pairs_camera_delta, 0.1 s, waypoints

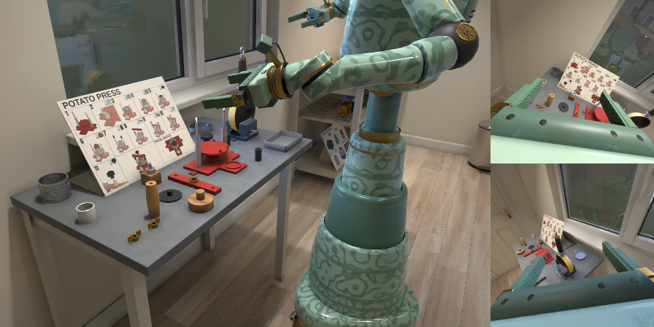R 213 -582 1517, -91 36 -18, -35 -49 80, 110. L -49 -155 780, -87 3 49, 39 -57 72, 110. Base. Camera 1312, 1 -91 -42

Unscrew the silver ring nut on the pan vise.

R: position x=+0 y=+19 z=+9 | L: position x=+0 y=+19 z=+9 | base forward=+0 left=+0 turn_left=+0.0
